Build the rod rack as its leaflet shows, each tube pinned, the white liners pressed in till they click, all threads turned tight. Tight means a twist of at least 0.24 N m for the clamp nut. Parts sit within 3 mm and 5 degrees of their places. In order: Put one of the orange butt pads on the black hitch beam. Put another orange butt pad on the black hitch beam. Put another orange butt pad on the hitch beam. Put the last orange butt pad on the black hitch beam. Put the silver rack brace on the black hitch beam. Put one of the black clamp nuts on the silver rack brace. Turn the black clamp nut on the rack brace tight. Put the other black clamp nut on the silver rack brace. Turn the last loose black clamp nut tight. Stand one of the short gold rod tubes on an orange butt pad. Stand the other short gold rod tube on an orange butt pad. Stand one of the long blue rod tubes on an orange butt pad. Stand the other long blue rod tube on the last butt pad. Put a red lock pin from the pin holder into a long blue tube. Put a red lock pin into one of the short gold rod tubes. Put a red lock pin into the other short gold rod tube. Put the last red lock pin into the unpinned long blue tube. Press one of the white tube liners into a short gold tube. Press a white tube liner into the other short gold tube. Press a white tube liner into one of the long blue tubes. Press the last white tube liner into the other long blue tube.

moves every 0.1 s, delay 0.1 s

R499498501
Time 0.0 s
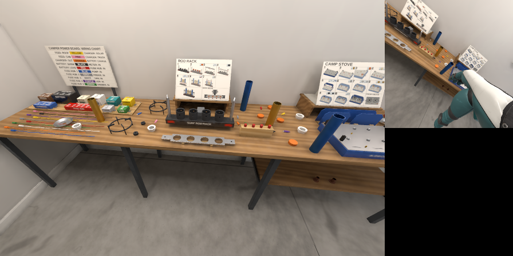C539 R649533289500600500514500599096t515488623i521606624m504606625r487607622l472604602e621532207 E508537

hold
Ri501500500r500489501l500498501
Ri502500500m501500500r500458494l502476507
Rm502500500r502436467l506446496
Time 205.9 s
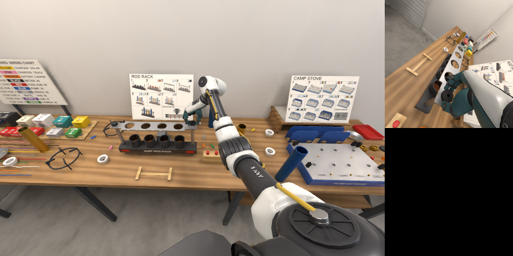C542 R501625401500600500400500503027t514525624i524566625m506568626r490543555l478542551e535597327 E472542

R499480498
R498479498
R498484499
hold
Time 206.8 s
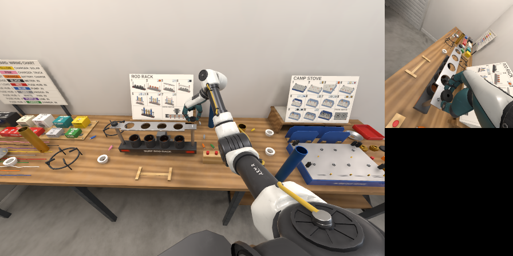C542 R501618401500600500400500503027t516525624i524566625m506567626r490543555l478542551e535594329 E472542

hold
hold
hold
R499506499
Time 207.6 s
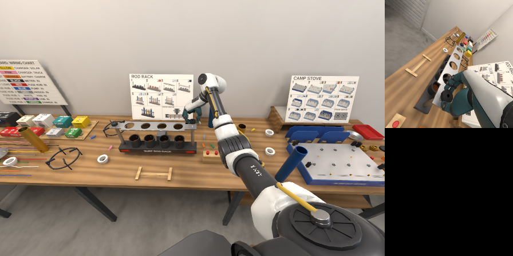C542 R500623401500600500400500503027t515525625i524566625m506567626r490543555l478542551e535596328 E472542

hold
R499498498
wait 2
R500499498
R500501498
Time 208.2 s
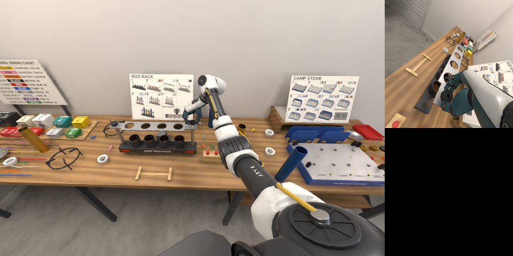C542 R500624401500600500400500503027t515525625i524566625m506567626r490543555l478542551e535596328 E472542

R500503498
R499504499
R499505499
R499505498
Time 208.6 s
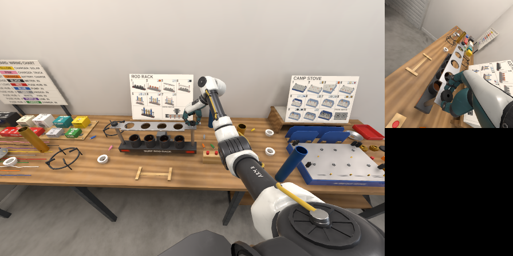C542 R500626401500600500400500503027t515525625i524566625m506567626r490543555l478542551e535597327 E472542

R500505498
R500503498
R499501498500499500500
R499498498500500500500
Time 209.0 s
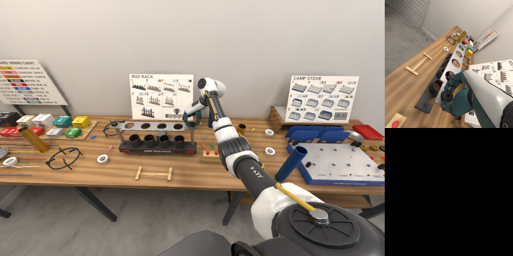C542 R500628401500600500400500503027t515525625i524566625m506567626r490543555l478542551e535597327 E472542

hold
hold
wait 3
R500498498500502500500t501514496m500493497
R500498498500508500500t501515496
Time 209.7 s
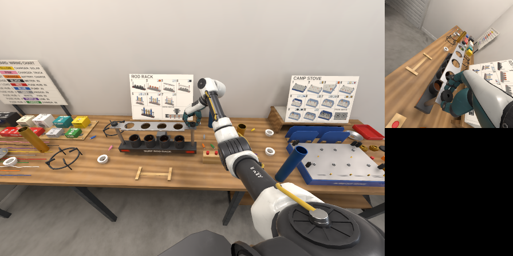C542 R500628401500600500400500503027t515525625i524566625m506567626r490543555l478542551e535597327 E472542

R500499498500525500500i498494499
R499498498500543499500
R499498498500555500500
R499498498500558500500
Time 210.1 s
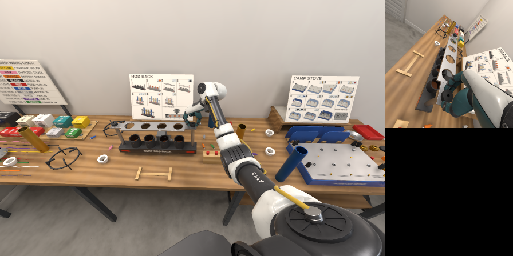C542 R500628401500600500405501532027t514525624i523566625m506568625r490543555l478542551e538605322 E472542

R499498499500559500500
R500498499500560499500
R500498499500560499500t504513497m500491497
R500498498500560499500
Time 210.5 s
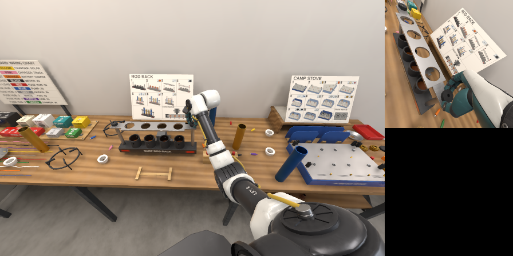C542 R500628401499600499455501590027t514526624i523566625m506568625r490543555l478542551e530615312 E472542

R500498498500560499500
R500498498500560499500
R500498497500559498500
R499498497499560498500
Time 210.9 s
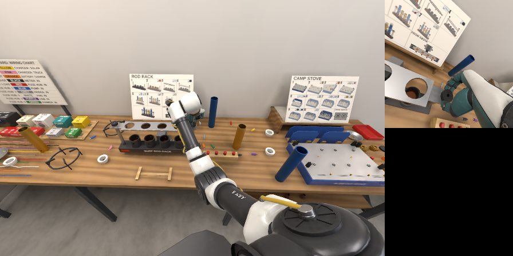C542 R501628401498600500532501595027t516526625i523567625m506567625r490543555l478542551e515614309 E472542

R499498497499558499500
R499498497499555499500t500513497m500492498
R499498497500541499500
R499497497
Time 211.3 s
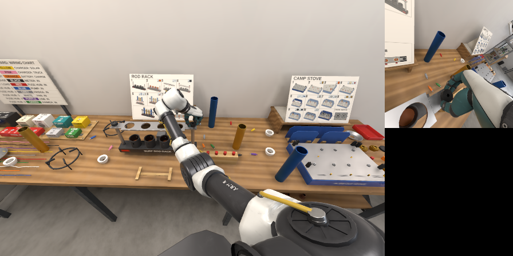C542 R501628401499600500589501546027t516526625i523567625m506567625r490543555l478542551e504601316 E472542

R500498497499506500500
hold
hold
R499498497500496500500t500510498i499495499m500495498
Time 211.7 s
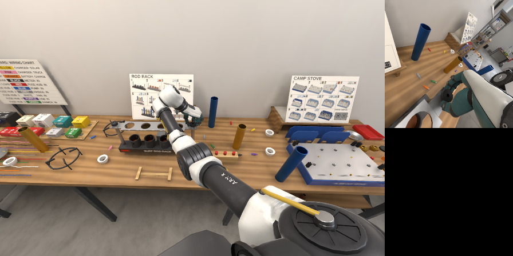C542 R501628401499600500596501529027t516525625i523567625m506567626r490543555l478542551e502596318 E472542

R499498497500489500500t500503500i500498500m500498500
R499498497500473500500t500499500i500501500m500501500
R499499498499457500500t499497500i500503500m500503500
R499499498500447500500t499496500i500503500m500504500
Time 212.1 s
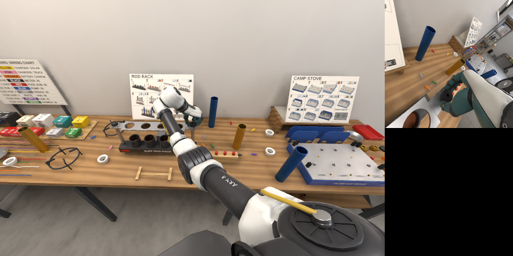C542 R501628401499600500591501542029t517525625i524568626m506568626r490543555l478542551e503600316 E472542

R499499499500444500500
R500498499501443500500
R500498499501443500500
R500498499501443500500r500499502l500499501
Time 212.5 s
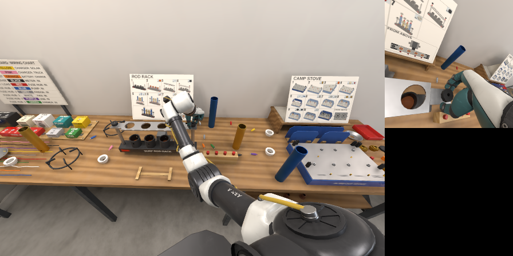C542 R501628401499600499548501588035t516521625i524571626m506572626r490543555l478542551e513613310 E472542

R500498499500443500500t499501499m500500499r500498506l501498505
R500498499500443500500r500498504l500499504
R500498498500443501500r500499507l500499503
R499498498500443501500r500499505l500500502
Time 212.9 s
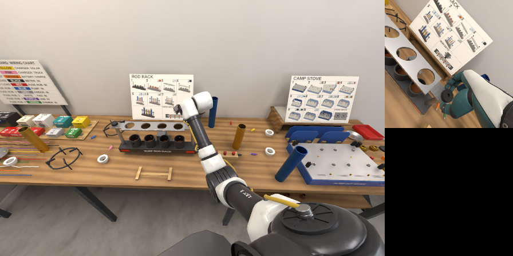C542 R501628401501600499465501594035t515522624i524571626m506572625r490541560l478540555e528616311 E472542

R500498498500443501500
R500498499500443501500r500500502l501500502
R500497499499446501500r500500502
R500496499499462501500r500500501l500500502
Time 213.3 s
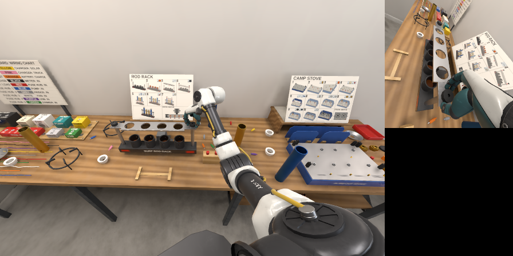C542 R500628401501600500415501552035t515522624i524571626m506572625r490540565l478540556e537608320 E472542

R499497498500482501500l500500502
hold
hold
hold
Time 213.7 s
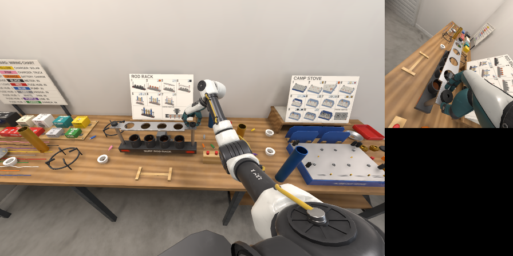C542 R500628401500600500401500511035t515522624i524571626m506572625r490540566l478540559e536600325 E472542

R500498499l501499501
hold
R500498500
hold
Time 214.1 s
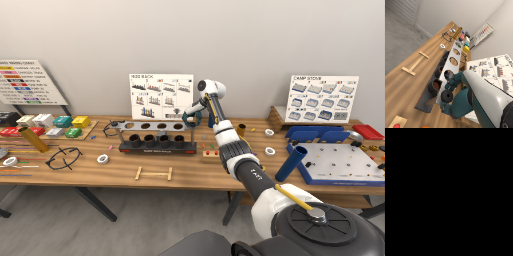C542 R500628401500600500401500512035t515522624i524571626m506572625r490540566l479539560e536600326 E472542

hold
hold
R500498498500501500500t500504500i500493499m500495500
R500499498500502500500
R499499498500505500500
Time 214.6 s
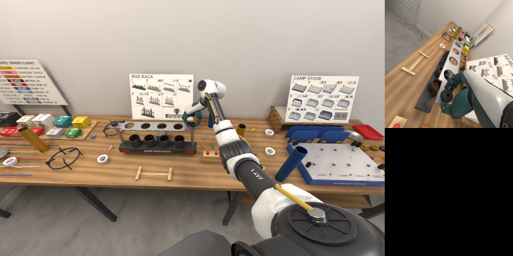C542 R501628401500600500401500512033t515522624i524570626m506571625r490540566l479539560e536600326 E472542

R499498499500509500500t500499500i499500500m500495500
R500498499500526500500t500503500i499498500m500499500
R500499499500543499500t501509499i499496499m500498499r500500498l500501498
R500499497500554500500t502514497i499493498m500497498r500500497l501500497
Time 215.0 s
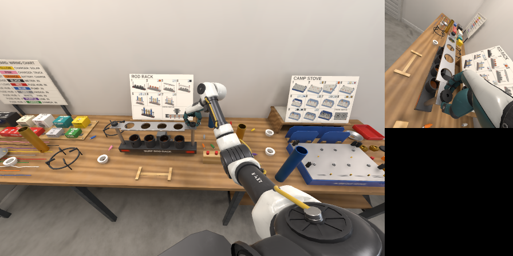C542 R501628402500600500404500527030t515523624i523568626m506566626r490540566l479539560e537603323 E472542

R499498497500556500500i499492498m500495498
R499498498500558500500t503513497i499490498m500494498r500500497l501500497
R498498499500557500500m500493498r500500497
R498498498500558499500l500500497
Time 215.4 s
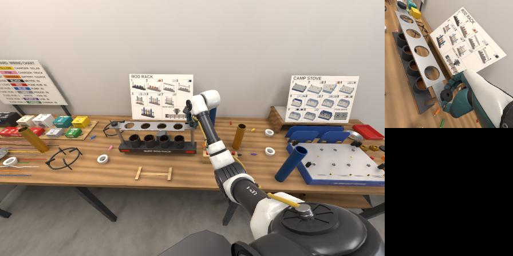C542 R501628401500600499447501585027t514526624i524568626m506567625r490540563l479539557e532615313 E472542

R498498498500558499500r500500497l500500498
R498498498500557499500
R498498499500557499500t504513497m499495498r500501497l500501498
R498498499500558499500
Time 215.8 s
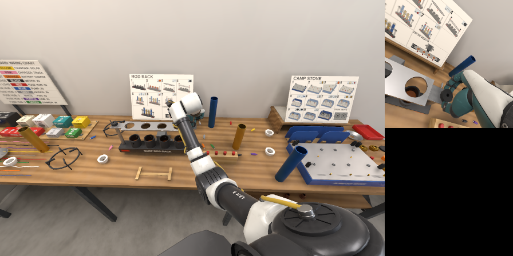C542 R501628402499600500529501596027t513525624i524567626m507566625r490540559l479539554e517615309 E472542

R498498499499557499500
R498498499499555499500t505513497i499492498r499501498l500501499
R498497499499551499500
R498497499500537499500
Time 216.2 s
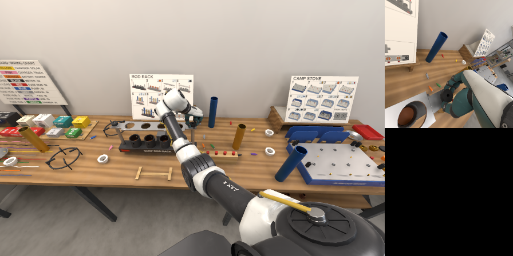C542 R501628402499600500586501550027t513525624i524566626m506566625r490541557l479541552e505604315 E472542

Rr500502499l500501499
R499497499500505500500
hold
hold
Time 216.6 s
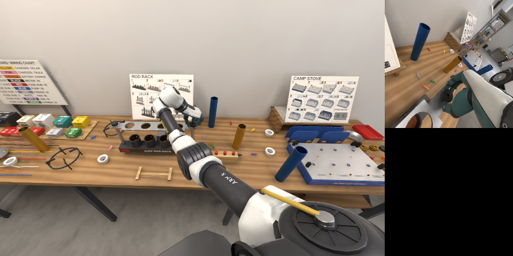C542 R501628402500600500596500528027t513525624i524566626m506566625r490543556l478542551e502595319 E472542

R498497499500496500500t504509498i499494498m500497499
R498497499500489500500t501502500i500499500m500499500
R498498500500473500500t500498500i500502500m500502500
R498498500499457500500t499496500i500503500m500504500
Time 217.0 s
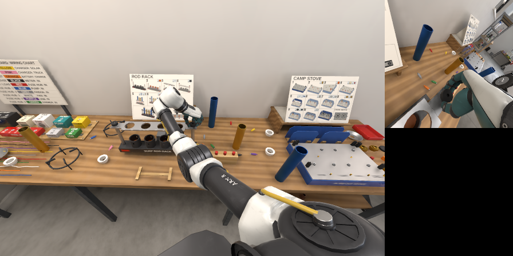C542 R501628401500600501593500536028t514524624i524568626m506567625r490543556l478542551e503597318 E472542

R499498498499447500500i500503500
R500498498500444500500t500498500
R501498498501443500500t501500500i500503500r500499501l500500501
R500498498501443500500t501501500m500501500r500498503l500498504
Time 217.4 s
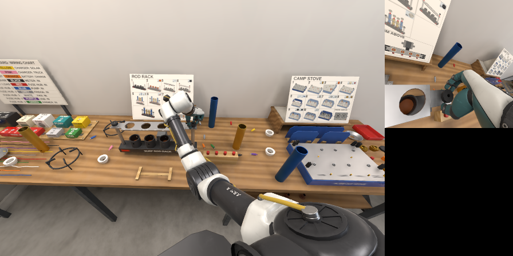C542 R501628402500600499557501582034t513521624i524570626m506570625r490543556l478542551e510611311 E472542

R499498498500443500500t501501500l500499503
R499498499500443500500i500500499m501501500r500498506l501498505
R499498499500443500500r500499505l501500503
R500498498500443501500t501500500l500500503
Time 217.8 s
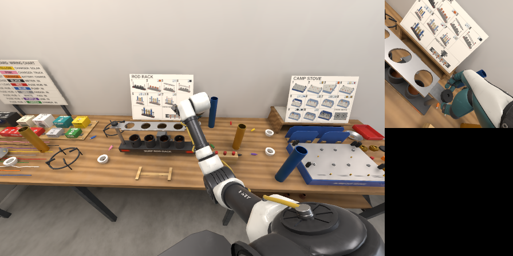C542 R501628402501600500475500597035t514522624i524572625m506571625r490540561l478540555e524616310 E472542

R499498498499442501500r500500502l500500502
R500498498499443501500r500500502
R500498498499442501500r500500502
R500497498499445501500r500500502l501500501
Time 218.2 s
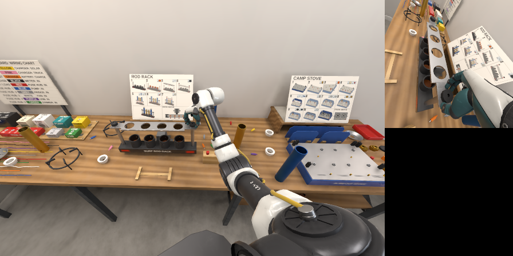C542 R500628401501600500415501553035t515522624i524572625m507571625r490540564l478540558e536611317 E472542

R499496498500462501500
R499497498500482501500
Rl500499501
hold
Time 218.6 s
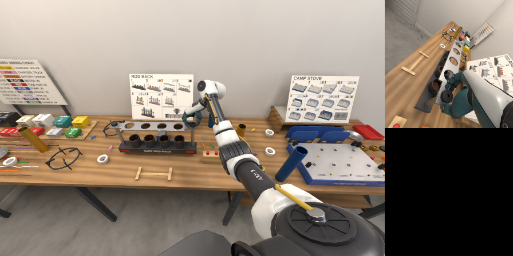C542 R500628401500600501401500511035t515522624i524572625m507571625r490540566l479540559e536600325 E472542

hold
hold
R499498499500501500500t500504500i500497500m500496500
R499498499500503500500t500505500
R499498498500505500500i500496500m500495500
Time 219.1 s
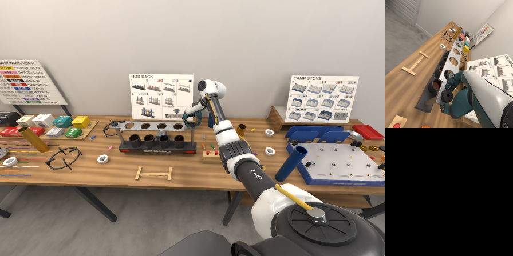C542 R501628401500600500401500512034t515522624i524571625m507571625r490540566l479539560e536600326 E472542

R500498498500509500500t500499500i500496500m500495500
R500498498500525500500m499500500
R500499498500543500500t501502499i500501500m500499499
R500499498500554500500t501509499i499500500m500497499r500500499l500500499
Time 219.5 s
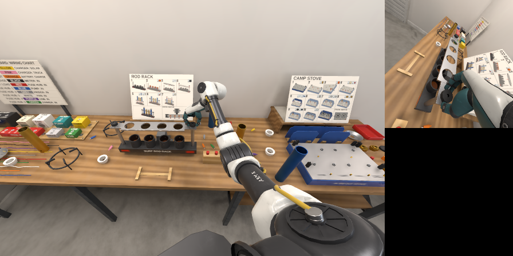C542 R501628401500600500404500527030t514522624i524568625m507567626r490540566l479539560e537603323 E472542

R499498498500557500500t501513498i499497499m500494498r500500497l501500497
R499498499500557500500t501513498i499494499m500493498
R498498499500558500500i499493498m499492497r500500497l501501497
R499498499500558499500t502512497i499493498r500500497l501501497
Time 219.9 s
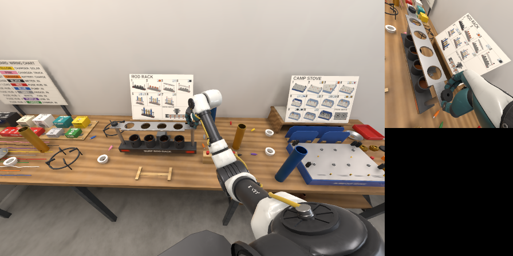C542 R501628401500600500439500579028t514526624i524569625m506568625r490540564l479539558e533615313 E472542

R499498499500557499500
R499498499500557499500i499494499r500500497l500500498
R499498499500558499500m500493498r500500497l500500498
R499498498500558499500
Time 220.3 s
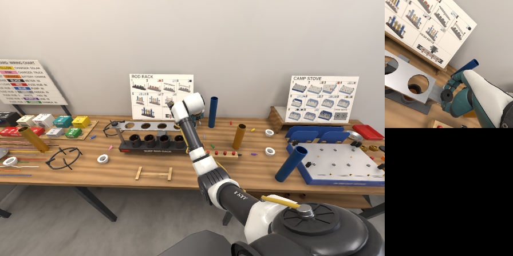C542 R501628401499600500520501598027t515525624i524568625m506567625r490540560l479540554e517615309 E472542

R499498499500557499500
R499498499499554499500r500501498l500501498
R499498499499551499500
R500497498500537499500
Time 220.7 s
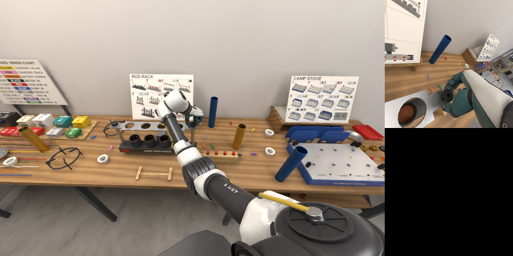C542 R501628402499600500581501558027t514525624i524567625m506567625r490540558l479540552e505604314 E472542

R500497498500519500500t502513497r499501499l500501499
hold
Rt502512497r499502499
Rt502509498i500496499m500495498
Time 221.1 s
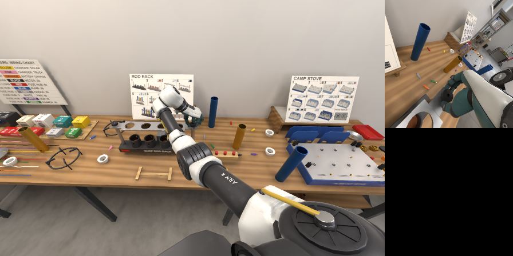C542 R501628401499600500596501528027t514525624i524567625m506567625r490541556l478541551e502595319 E472542

hold
hold
R499497498m500495499
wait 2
R499497498500496500500t501509498i499497499m500495498
R499497498500490500500t500504499i500498499m500498499
R499498498500474500500t500499500i500501500m500501500
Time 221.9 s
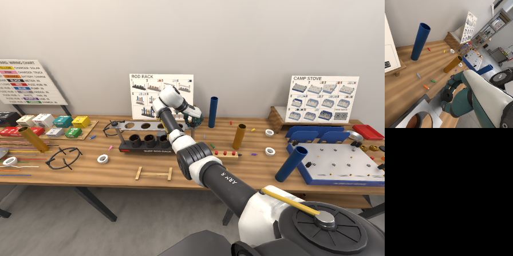C542 R501628401499600500596501529027t515525624i524568625m506567626r490543556l478542551e502596319 E472542

R499498498501458500500t500497500i500502500m500503500
R499498498501447500500t500496500i500503500m500503500
R500498498501444500500
R500499498500443500500t500499500
